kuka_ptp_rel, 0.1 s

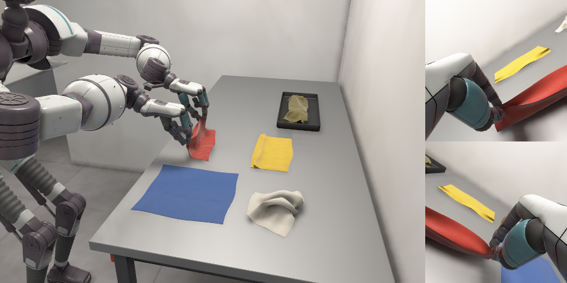R joints 114 36 -100 127 19 -88 97, 695 0 932, 39 1 -92, 92 1 39, 0, tips 20 52 152, 28 68 154, 9 56 79. L joints 90 63 -73 132 16 -71 77, 697 207 933, 39 -1 -92, -92 0 -39, 0, tips 22 -46 152, 25 -66 154, 9 -56 79. Torso joints 404. Base. Camera 1038 -983 1435, -22 87 -44, 97 24 0

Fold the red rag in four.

R: PTP_REL {A1 -0.79, A2 -0.17, A3 -1.17, A4 0.75, A5 -3.43, A6 -1.16, A7 1.15}
L: PTP_REL {A1 -1.74, A2 0.45, A3 -0.41, A4 0.87, A5 -4.27, A6 0.32, A7 2.11}
L: GRIP(0.4)
L: SET_index({index_x 0.0, index_y 1.3, index_z -0.6})
